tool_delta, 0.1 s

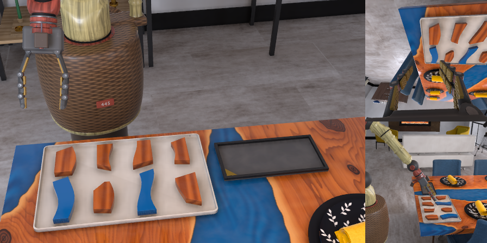R -335 679 944, -2 83 -55, 99 10 11, 80. Base. Camera 1678, 0 62 79, 100 -1 0

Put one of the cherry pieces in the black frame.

R511502516 B500500500
